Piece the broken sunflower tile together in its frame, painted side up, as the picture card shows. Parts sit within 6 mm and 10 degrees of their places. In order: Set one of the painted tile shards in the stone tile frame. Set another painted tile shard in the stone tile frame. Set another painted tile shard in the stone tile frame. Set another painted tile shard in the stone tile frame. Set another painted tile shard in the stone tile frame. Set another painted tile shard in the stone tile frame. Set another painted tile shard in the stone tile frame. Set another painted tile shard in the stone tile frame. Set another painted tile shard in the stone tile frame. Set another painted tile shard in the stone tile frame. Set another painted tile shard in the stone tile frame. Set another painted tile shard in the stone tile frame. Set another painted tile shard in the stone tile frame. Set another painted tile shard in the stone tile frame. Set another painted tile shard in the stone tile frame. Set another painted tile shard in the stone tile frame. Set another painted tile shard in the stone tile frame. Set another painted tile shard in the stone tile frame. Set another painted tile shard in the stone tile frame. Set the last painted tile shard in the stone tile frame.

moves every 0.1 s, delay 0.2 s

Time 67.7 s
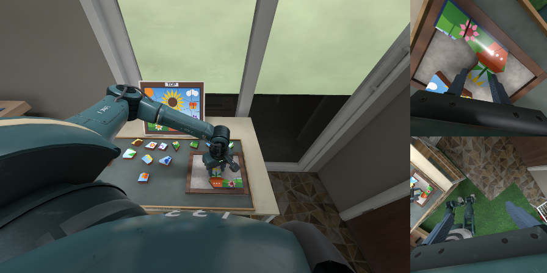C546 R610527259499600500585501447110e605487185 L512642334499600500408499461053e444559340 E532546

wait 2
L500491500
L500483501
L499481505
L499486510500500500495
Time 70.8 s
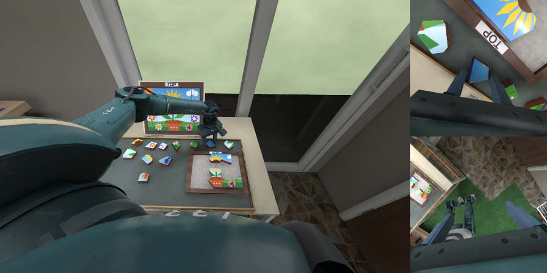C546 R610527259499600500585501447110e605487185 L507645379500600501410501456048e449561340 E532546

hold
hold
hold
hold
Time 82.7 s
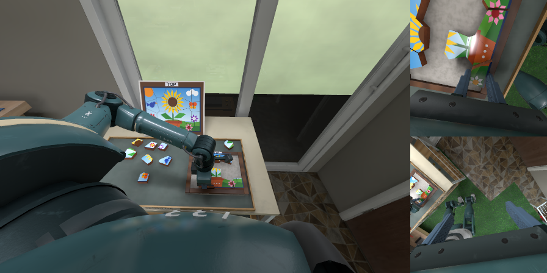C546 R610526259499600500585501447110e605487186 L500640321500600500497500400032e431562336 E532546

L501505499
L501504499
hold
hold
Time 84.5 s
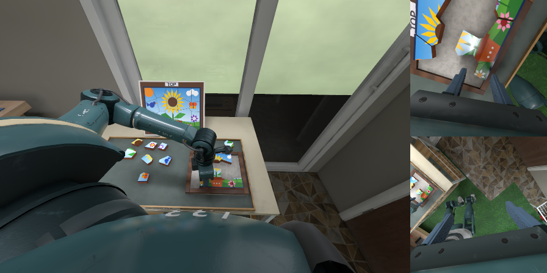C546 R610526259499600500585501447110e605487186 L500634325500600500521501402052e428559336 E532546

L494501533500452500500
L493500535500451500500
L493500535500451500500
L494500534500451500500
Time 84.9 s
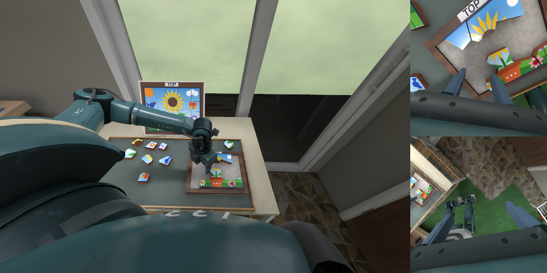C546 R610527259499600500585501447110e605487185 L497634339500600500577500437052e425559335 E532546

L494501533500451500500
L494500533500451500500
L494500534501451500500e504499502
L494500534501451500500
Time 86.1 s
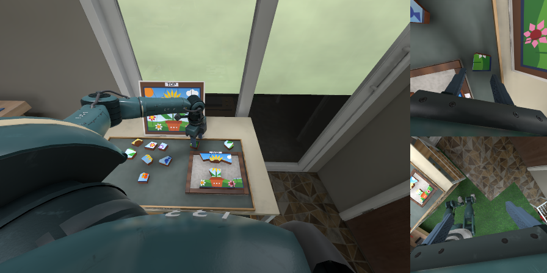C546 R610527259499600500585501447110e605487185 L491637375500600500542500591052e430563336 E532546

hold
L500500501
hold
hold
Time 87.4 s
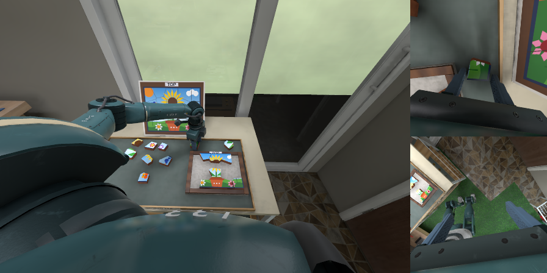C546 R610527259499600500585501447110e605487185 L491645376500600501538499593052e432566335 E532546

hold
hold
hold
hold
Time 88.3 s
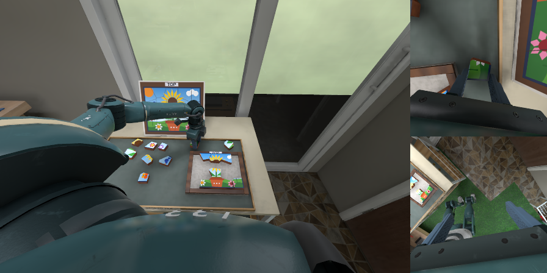C546 R610527259499600500585501447110e605487185 L490641376500600501538499593042e431564335 E532546

L499479490500517500500
L500483485500525500500
L499490478500534500500e489489499
L499496474499542500500e489491498
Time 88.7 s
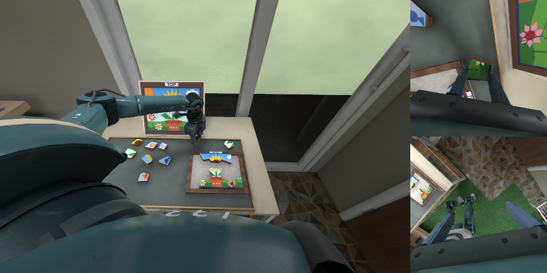C546 R610527259499600500585501447110e605487185 L490632372501600501557499582042e427560335 E532546

L498500471499545500500
L498500471500546500500
L499500471500546500500
L499500471500546501500
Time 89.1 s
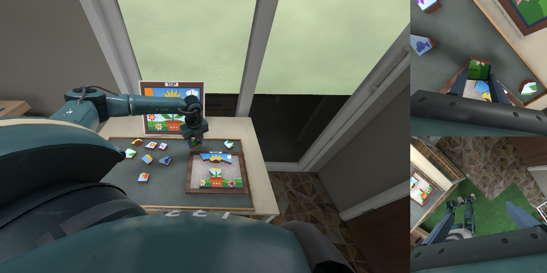C546 R610526259499600500585501447110e605487185 L490631360501600501595499533042e422558334 E532546

L499500471500545501500
L498500471500546500500
L498500471499546500500
L499500471499546500500
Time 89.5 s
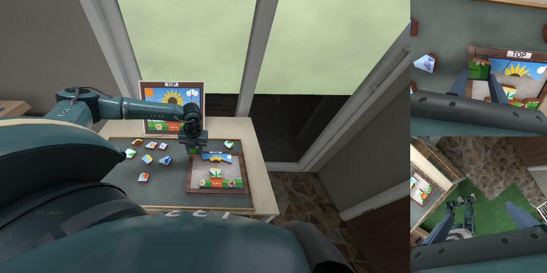C546 R610526259499600500585501447110e605487186 L489631348500600501594500467042e418557332 E532546

L499499471499546500500
L498500471500546500500e497496499
L498500472500546500500e498495500
L499500472500544500500
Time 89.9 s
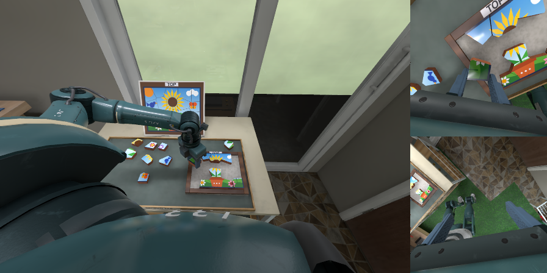C546 R610526259499600500585501447110e605487186 L488632336500600500554500416042e416556331 E532546

L499505475499539500500
L499510479499532500500
L500510485499524500500
L500508489500517500500
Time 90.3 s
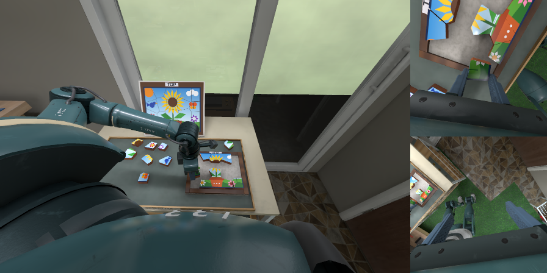C546 R610527259499600500585501447110e605487186 L488634326500600499500499400042e417556331 E532546

L500505494500510500500
L499503497500505500500
hold
hold
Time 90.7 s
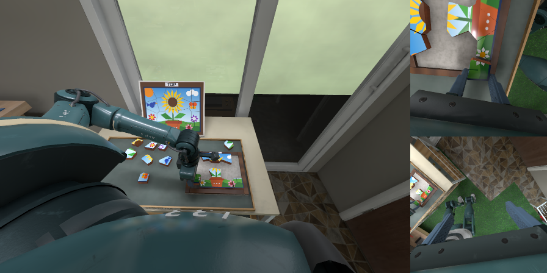C546 R610527259499600500585501447110e605487186 L487636323500600499482499402042e417558331 E532546

hold
L500501500
L501502500
L501504500500500499500
L500505500
L499505499
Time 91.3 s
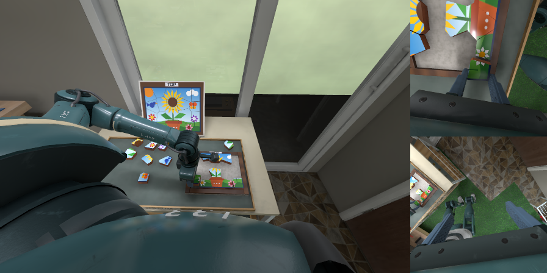C546 R610527259499600500585501447110e605487185 L488637323500600499482499402042e417558331 E532546

L500505500
L501505500
L500505499
L499505498
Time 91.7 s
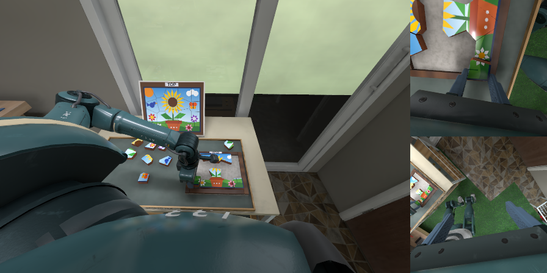C546 R610527259499600500585501447110e605487186 L488639323500600499482499402042e418559331 E532546

L499505498
L499505499
L500505499
L500504499
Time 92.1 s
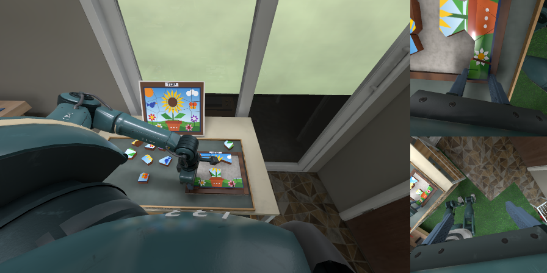C546 R610527259499600500585501447110e605487185 L487641322500600499482499402042e418560331 E532546

hold
L500500500
hold
hold
hold
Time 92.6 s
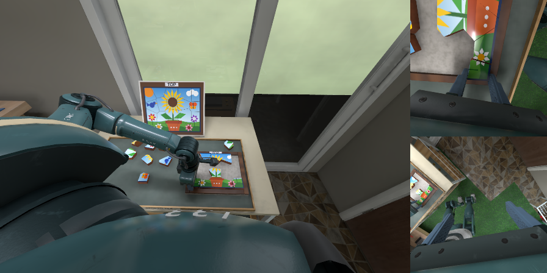C546 R610527259499600500585501447110e605487185 L487642322500600499482499402042e418560331 E532546

hold
hold
L500500499500500500510
L500500499500500500506
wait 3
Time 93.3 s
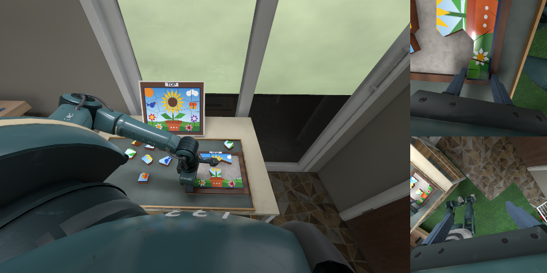C546 R610527259499600500585501447110e605487186 L487642322500600499482499402048e418560331 E532546

hold
L500491500
L499483501
L495480503
L488484503500500500515
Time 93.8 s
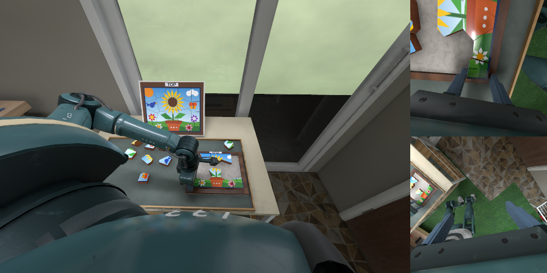C546 R610527259499600500585501447110e605487185 L487639322500600499482500402048e417559331 E532546

L477491507
L466497511500501500500
L452500515
L442500517500501501500
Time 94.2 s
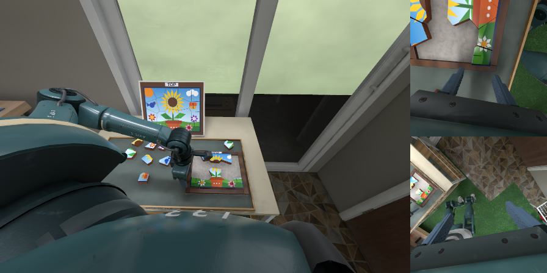C546 R610527259499600500585501447110e605487185 L478635325501600500482500402063e408553326 E532546

L436500519500501501500
L436500519
L436500520501501500500
L437500519501502500500
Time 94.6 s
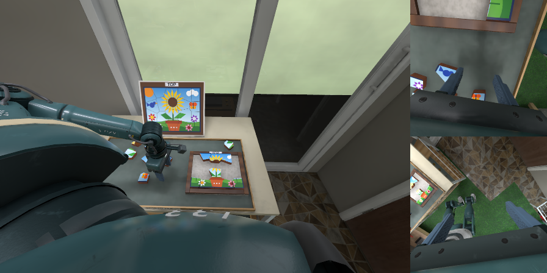C546 R610527259499600500585501447110e605487186 L453635332500600499480499402063e392543311 E532546

L436500519
L437499519500501501500e488486475
L436499520500501501500e490491477
L437500519500502500500
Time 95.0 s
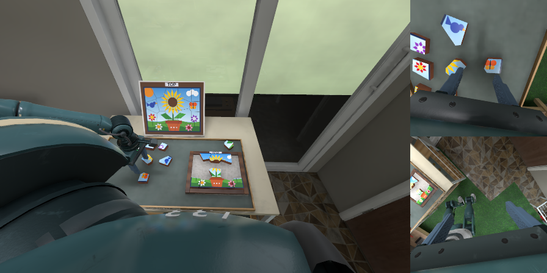C546 R610527259499600500585501447110e605487185 L427635340500600500479500402063e384534299 E532546

L437500519
L438501518500502501500
L446504516
L455508513
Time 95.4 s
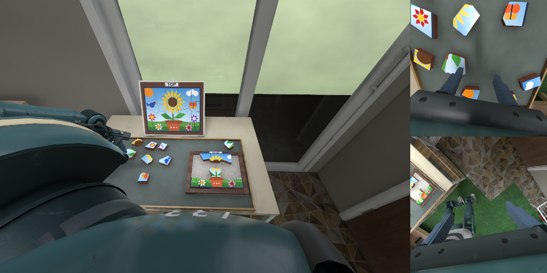C546 R610527259499600500585501447110e605487186 L401635348501600500477500403063e382532294 E532546

L468509510
L477508507
L487505504500501500500
L493503502
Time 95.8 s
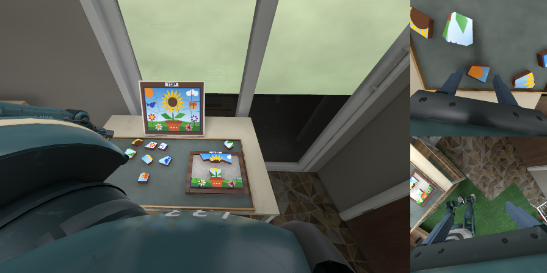C546 R610527259499600500585501447110e605487185 L386638353500600500476500403063e383534296 E532546

hold
hold
L500500500
hold
L500501500
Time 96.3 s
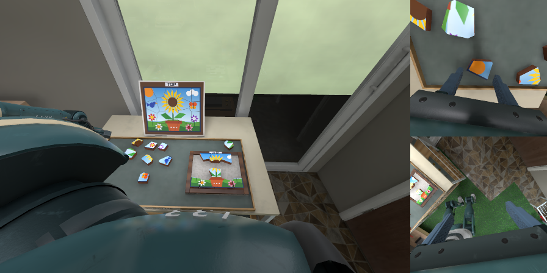C546 R610527259499600500585501447110e605487186 L384639353500600500476500403063e384534297 E532546

L500508501
L500514501
L500516500
L500514500
L499509500
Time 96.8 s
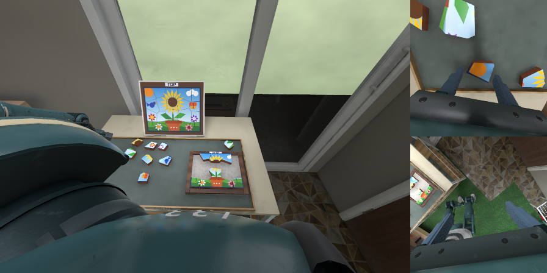C546 R610527259499600500585501447110e605487185 L384643354500600500476500403063e385536300 E532546

L500504500
hold
hold
hold
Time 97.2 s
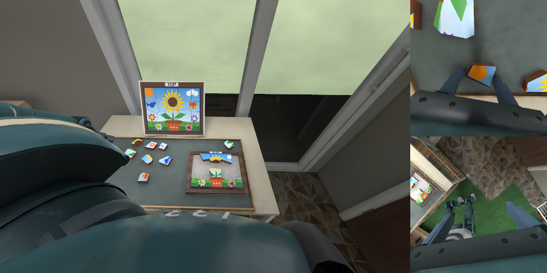C546 R610527259499600500585501447110e605487186 L384646354500600500476500403063e385537301 E532546

L500500500501500500483
hold
hold
hold
hold
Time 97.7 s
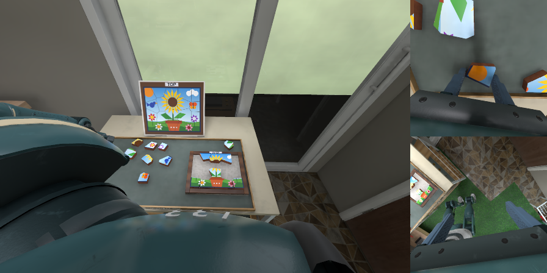C546 R610527259499600500585501447110e605487186 L384646354500600501476501403053e385537301 E532546

hold
L500500500500500500490
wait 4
L500490500
L501480500e494494488
L505475500500499500500e493493484
L512476500500498500500e494494485
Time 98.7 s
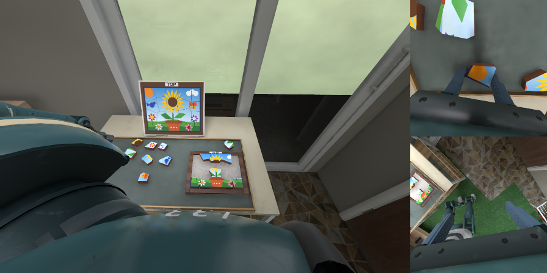C546 R610527259499600500585501447110e605487185 L385642354500600501476501403052e384536298 E532546

L523478500500497500500
L534482500499495500500
L549489500499493500500
L559496500500492500500
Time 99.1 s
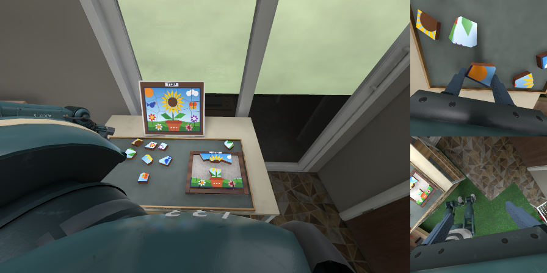C546 R610527259499600500585501447110e605487186 L394633354500600501480501402052e382533294 E532546

L564500500500492500500
L565501500500491500500
L566501499500491500500
L566501499500491499500
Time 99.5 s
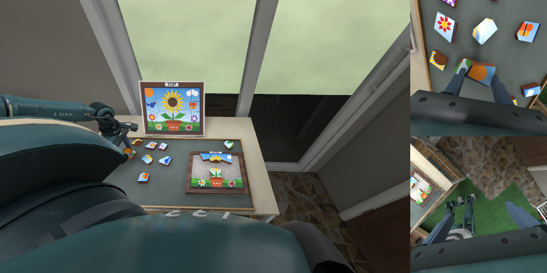C546 R610527259499600500585501447110e605487186 L419632353499600501492500400052e385536301 E532546

L565500499500491499500
L565500500500491499500
L565500500500491500500
L565500499500491500500e533519535
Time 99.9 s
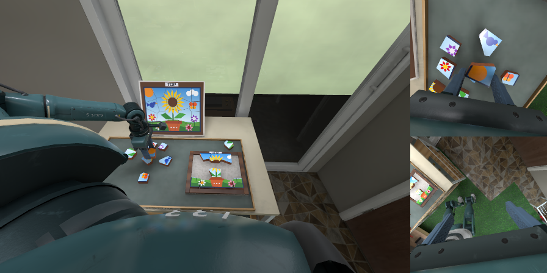C546 R610527259499600500585501447110e605487185 L446632353500600500504500400052e393543313 E532546

L565500499501491500500e537517534
L563500500501491499500e541517532
L556504499500492499500e539515527
L545508499500494500500e536515521
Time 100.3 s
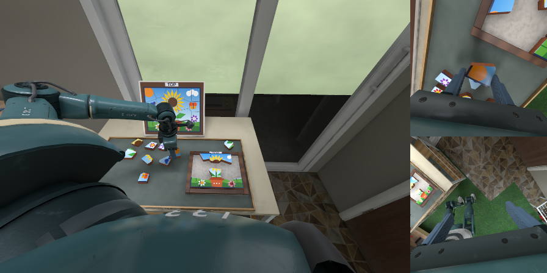C546 R610527259499600500585500447110e605487185 L473632353499600501517501401052e408551327 E532546

L533509499500496500500
L523508500500497500500
L513506500
L507503500500499499500
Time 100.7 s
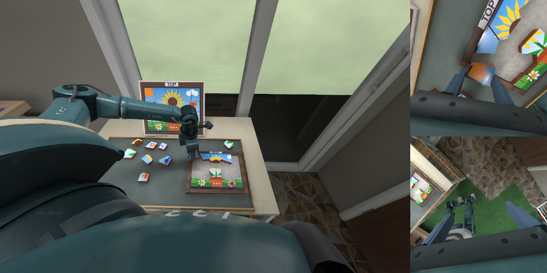C546 R610527259499600500585501447110e605487185 L488635353499600501524501403052e420556333 E532546

L503501500
hold
hold
hold
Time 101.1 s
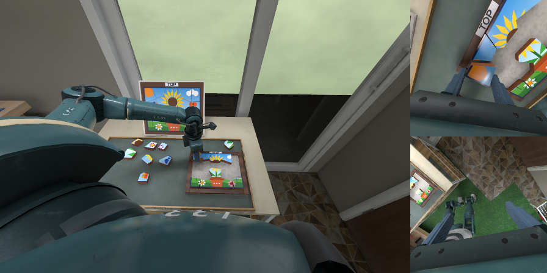C546 R610527259499600500585501447110e605487186 L490636353500600501525501403052e422557334 E532546

L500501500
L500502500
L500504500
L500505500
L500506500
L500505500
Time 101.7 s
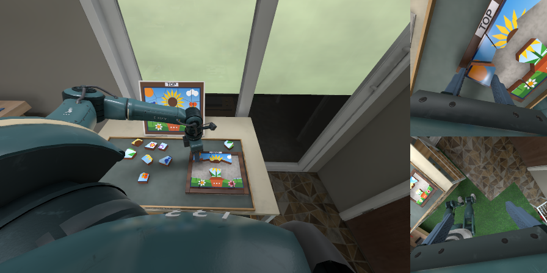C546 R610527259499600500585501447110e605487186 L490637353500600500525501403052e422557334 E532546

L499505500
L499504501
L499505502500500501500
L499505502
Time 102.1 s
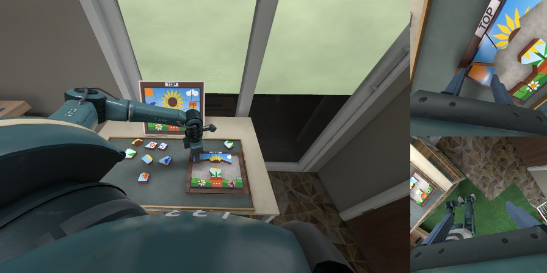C546 R610527259499600500585501447110e605487186 L489639353500600501525501403052e422558334 E532546

L499505501
L500505501
L500504501
hold
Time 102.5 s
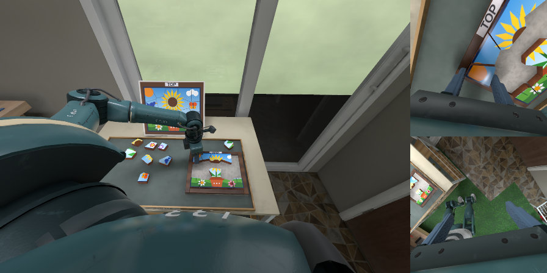C546 R610527259499600500585501447110e605487185 L489641353499600500525501403052e423559334 E532546

hold
L500500500500500500510
L500500500500500500506
hold
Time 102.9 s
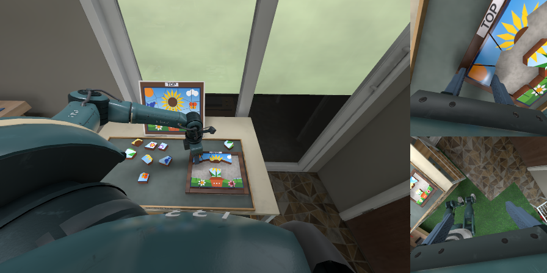C546 R610527259499600500585501447110e605487186 L489642353499600500525501403054e423559334 E532546

hold
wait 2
L500492500
L499483500
L496480502500497500500
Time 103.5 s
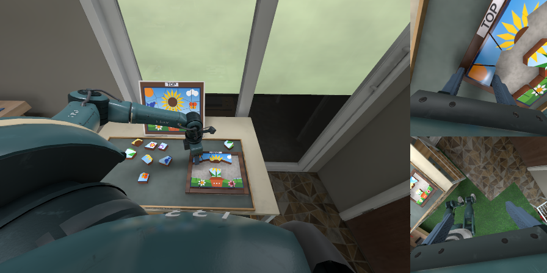C546 R610527259499600500585501447110e605487185 L489641353499600500524501403058e423559334 E532546

L490484504500494500486
L481490509500488500500
L472496514500482500500
L460500518500474500500
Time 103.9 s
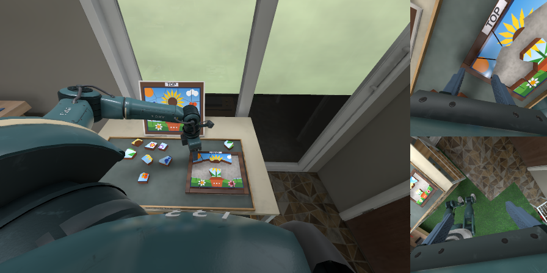C546 R610527259499600500585501447110e605487186 L485634355499600501533501406047e418555332 E532546

L452501521500469500500
L447500523500467500500
L449501523500468499500
L455504520500472500500
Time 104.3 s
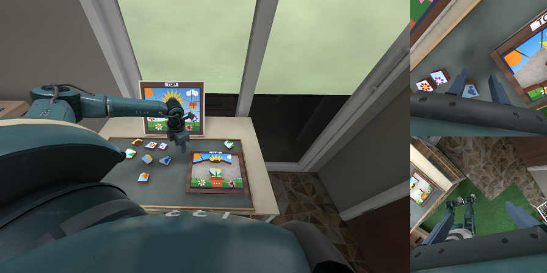C546 R610527259499600500585501447110e605487186 L467634364499600500569500427044e408552327 E532546

L463507516500476500500
L473508512500482500500
L481508508500488500500
L489506505500493500500
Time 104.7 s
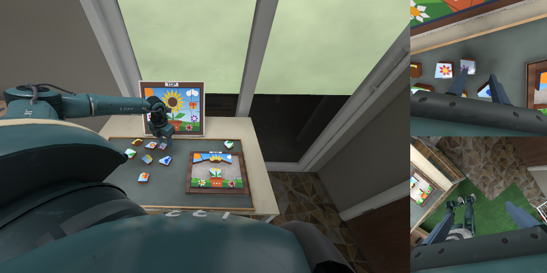C546 R610527259499600500585501447110e605487185 L451637371500600499590499456044e403550323 E532546

L494503503
L498501501500499500500
hold
hold
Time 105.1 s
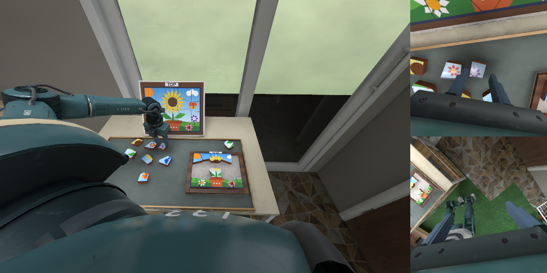C546 R610527259499600500585501447110e605487185 L448638372501600499592499462044e403551322 E532546

L500508500
L500514501501500501500e505502504
L500517501
L500513501
L500509499
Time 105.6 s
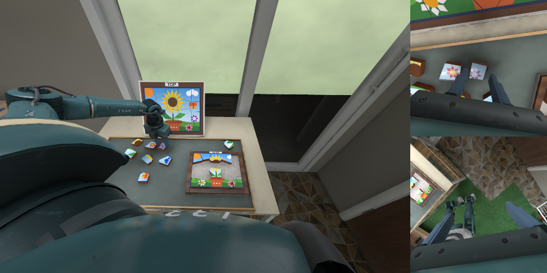C546 R610527259499600500585501447110e605487185 L448642373500600500592500462044e404552324 E532546

hold
L500501500
L500500500500500500483
hold
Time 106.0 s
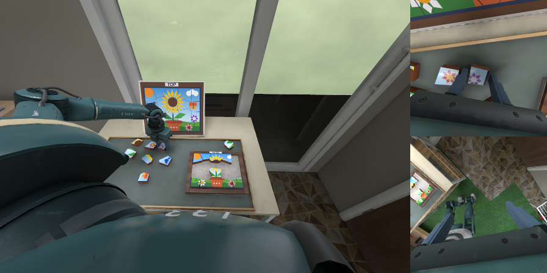C546 R610527259499600500585501447110e605487185 L448645373500600500593500462044e405553324 E532546

hold
hold
hold
hold
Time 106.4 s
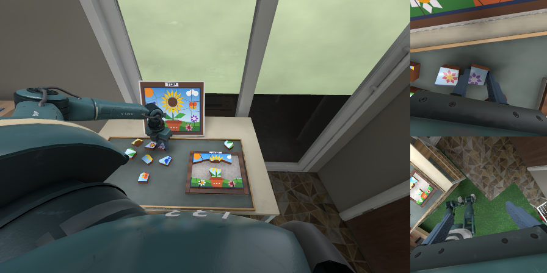C546 R610527259499600500585501447110e605487185 L448645373500600500593500462034e405553324 E532546

L500491500500500500490
L501481500
L505475499500499500500
L511476495
L522479490500498500500
